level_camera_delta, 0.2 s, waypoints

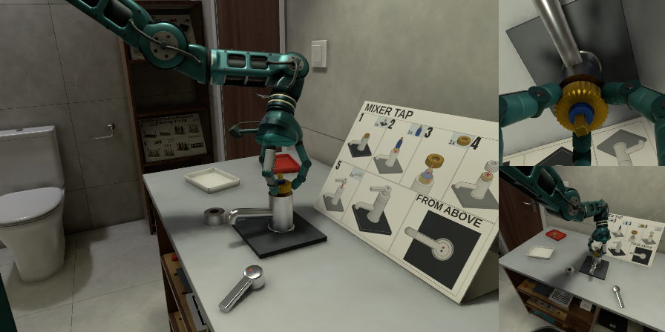R 54 288 751, 0 100 0, 47 0 88, 42, tips 0 -29 151, 25 14 152, -26 15 152. Camera 1229, -1 31 95, 100 4 0

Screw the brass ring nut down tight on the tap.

R499499500500482500501t500499500i500500500m499500500
